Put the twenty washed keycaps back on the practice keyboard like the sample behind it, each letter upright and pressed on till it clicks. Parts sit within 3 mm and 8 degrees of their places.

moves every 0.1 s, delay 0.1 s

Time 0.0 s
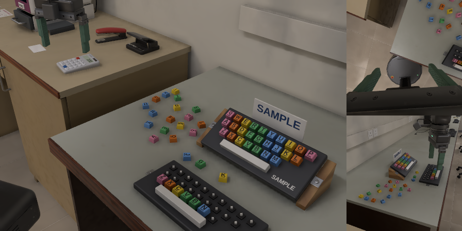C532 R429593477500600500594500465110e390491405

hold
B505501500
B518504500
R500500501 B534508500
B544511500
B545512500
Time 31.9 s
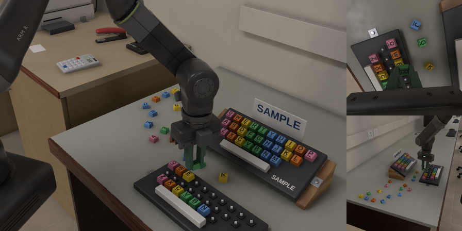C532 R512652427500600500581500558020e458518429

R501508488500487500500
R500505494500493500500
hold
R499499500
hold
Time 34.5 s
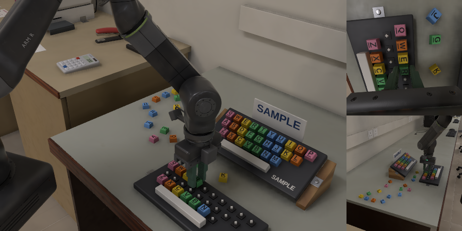C532 R513657424500600500573500568024e462521428

R498481507500504500500
R498484516500508500500
R497490529500514500500
R496495541500520500500
R495498551500526500500
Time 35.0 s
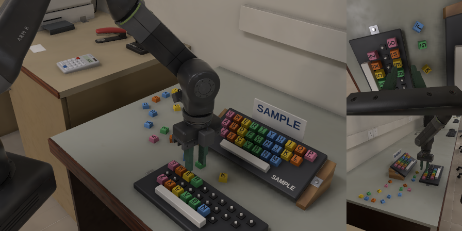C532 R512651435500600500586500552030e457517433

R494499557500529500500
R494499559500530500500
R493499560500530500500
R494499560501531500500
R494500559501531500500
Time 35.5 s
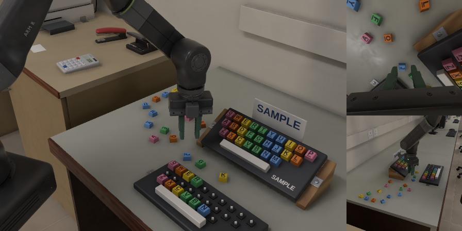C532 R509651464500600499600500505030e453520447

R494500559501531500500
R494499559501530500500
R493499559500530500500
R494499559500531500500
R494499559501531500500
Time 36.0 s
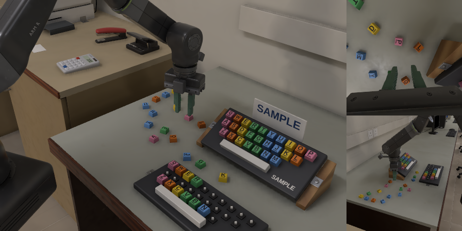C532 R505651499500600499584500446030e447528466

R494499559501531500500
R494501559501531500500
R494504558501530499500
R494509552500526499500
R495514543500522500500
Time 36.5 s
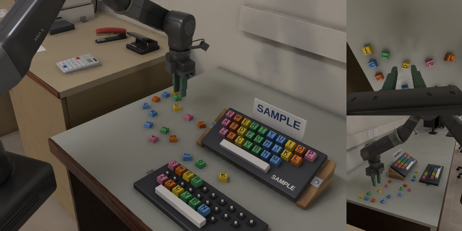C532 R503652527500600500547500412030e445537479

R497514529501515500500
R498510517501509500500
R498504507501505500500
hold
hold
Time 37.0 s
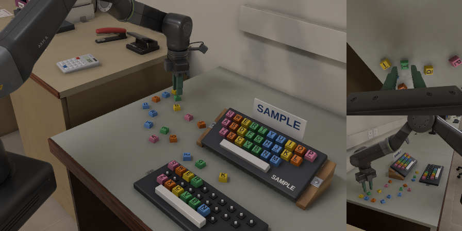C532 R501658539500600500528500404030e444548487

hold
hold
hold
R500500499
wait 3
R498506499
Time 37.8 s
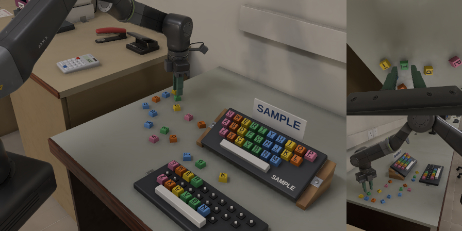C532 R502658539500600500528500404030e444548487

R498512499
R498514499
R499510499
R499506499
R499503499
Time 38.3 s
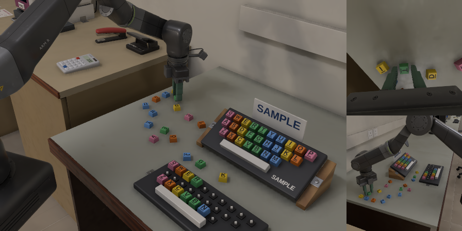C532 R501664539500600500528500404030e445551488

hold
hold
R500499500500500500470
hold
hold
hold
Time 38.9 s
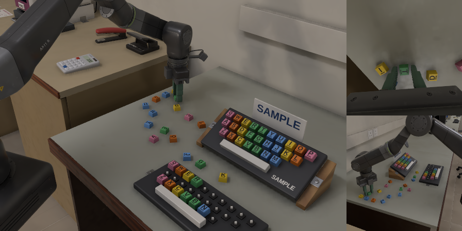C532 R501664539500600500528500404030e445552488

hold
hold
hold
hold
R499493499
R499486498500499499500
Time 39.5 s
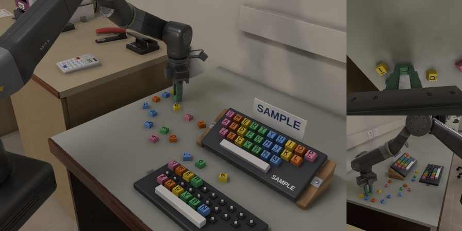C532 R501664539500600500528500404020e445552488

R500478492500496500500
R501475483500492500500
R503474469500486500500
R504478457500480500500
R506485447500475500500
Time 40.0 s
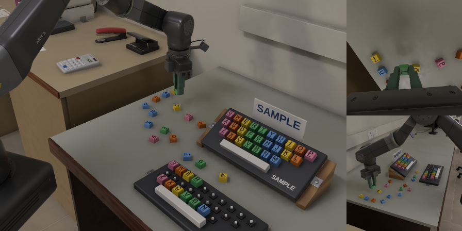C532 R503653529500600500543500410020e444542482

R506492440499471500500
R506496437499470500500
R507498437500469500500
R507499437500469500500
R507499437499469500500
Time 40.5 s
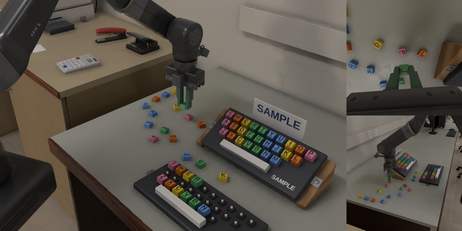C532 R507650497500600501583501445020e448528466

R507499437499470500500
R506500437500470500500
R506499437500469499500
R507499437499469499500
R507499437499469500500
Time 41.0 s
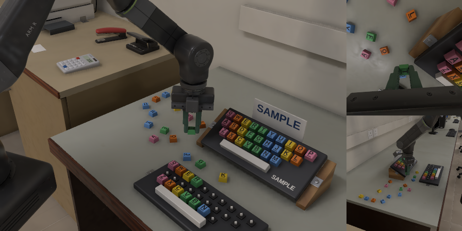C532 R512650460500600501600500504020e454520446

R506500437500469500500
R507499438500469500500
R507499439499470499500
R506503446499474499500
R504508455500478500500
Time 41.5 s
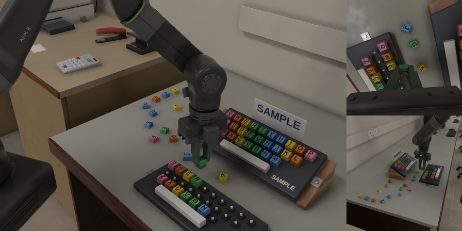C532 R516650430500600500586500551020e458518432

R503510469500484500500
R502508481499490500500
R500504492
R499501498
hold
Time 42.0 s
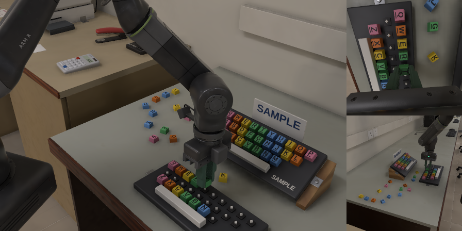C532 R518654418500600500574500568020e463521424

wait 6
R499504501
R499508501500499500500
R499509501
R500508500
R499508500
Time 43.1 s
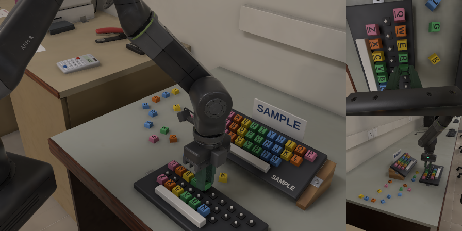C532 R518657419500600500573501568020e464523425

R499508500
R499509500
R499512500
R499512500
R499512501500500500500
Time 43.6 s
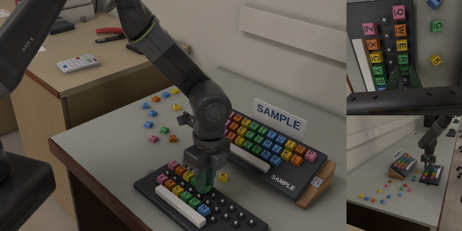C532 R518659419500600500573500568020e466524425

hold
hold
R499506501
R499500501500500500510
R499499501500500500504
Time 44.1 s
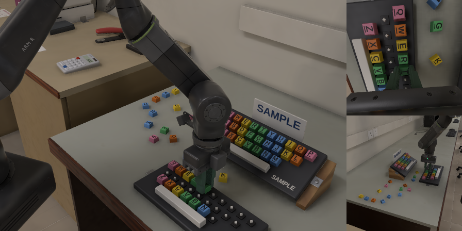C532 R518659419500600500573500568020e466524425

hold
hold
R499498500
R499491500
R498483501501501500506
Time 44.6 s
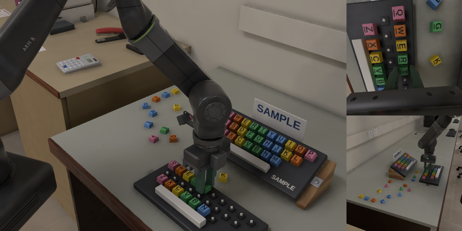C532 R518658419500600500573500568024e465524425

R496481506501503500500
R493484513500506500500
R487490525499512500500
R482495535500517500500
R477498544500520500500
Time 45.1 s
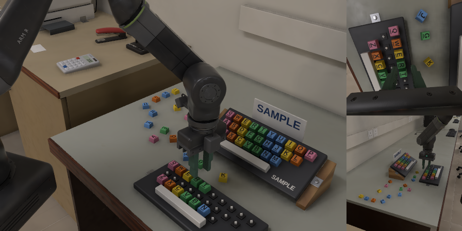C532 R514651427500600500582500558030e459518427

R475499549500523500500
R473500552500525500500
R473500552501525500500
R474499552501525500500
R474499551500525500500
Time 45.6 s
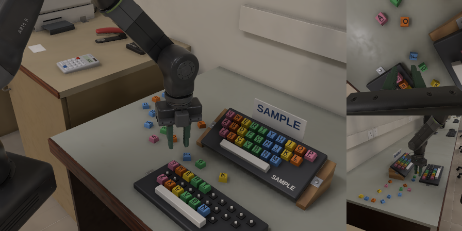C532 R499651456500600500599500514030e448515445

R473500551500525500500
R473500551501525500500
R474501552501525500500
R475503551501524500500
R477510544500521500500
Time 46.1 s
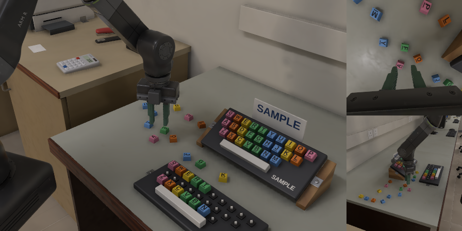C532 R486651481501600500596499473030e440516457

R481515536501518500500
R486514525501513500500
R491509515501508500500
R496504506
hold
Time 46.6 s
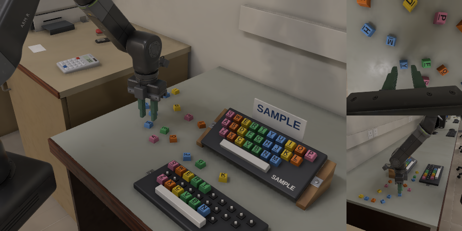C532 R478658496501600500586500450030e436521469

hold
R499499500
hold
R499504499
R499511499
R500514499
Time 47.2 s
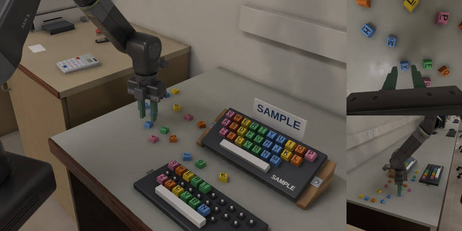C532 R478659496500600500586500450030e436522469

R500512499
R499508499
R499504499
R499502499
hold
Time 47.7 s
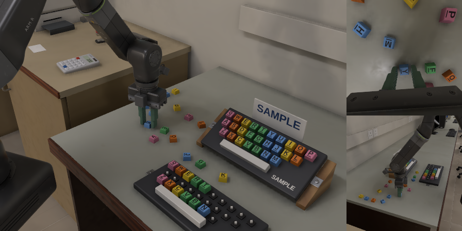C532 R479664496500600500586500450030e438525472

hold
R499499500500500500470
hold
hold
hold
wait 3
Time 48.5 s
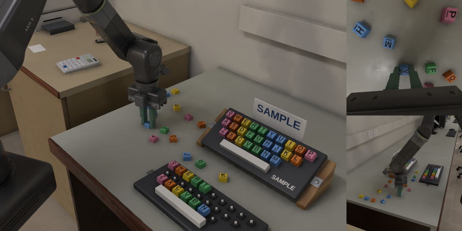C532 R479664496500600500586500450020e438525472

hold
R499493499
R500486498
R503479493500497500500
R507475485500494500500
R513475472500489500500
